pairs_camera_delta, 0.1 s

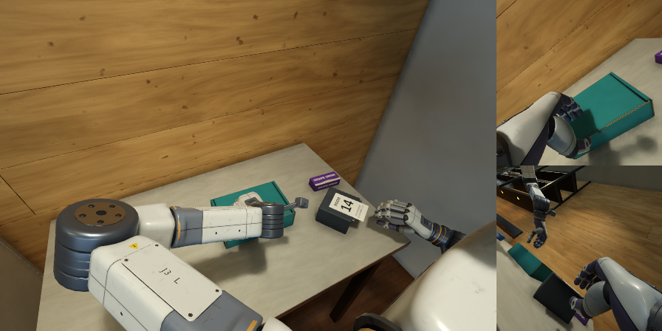R 427 173 810, -75 3 66, -45 -77 -46, 22, tips 14 28 124, 21 66 125, 4 66 125, -13 66 122, -27 68 109. L 17 156 762, 0 61 79, 38 73 -57, 44, tips 15 -17 124, 21 -76 125, 4 -76 125, -12 -77 122, -27 -79 109. Base. Camera 743, 0 -75 -66

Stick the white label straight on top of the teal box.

R: position x=-4 y=-2 z=+2 grip=+1 thumb thumb_x=+0 thumb_y=+1 thumb_z=+0 index index_x=+0 index_y=+0 index_z=+0 middle middle_x=+0 middle_y=+0 middle_z=+0 little little_x=+0 little_y=+0 little_z=+0 | L: grip=+1 thumb thumb_x=+0 thumb_y=+0 thumb_z=+0 index index_x=+0 index_y=+0 index_z=+0 middle middle_x=+0 middle_y=+1 middle_z=+1 ring ring_x=+0 ring_y=+0 ring_z=+0 little little_x=+0 little_y=+0 little_z=+0 | base forward=+0 left=+0 turn_left=+0.0
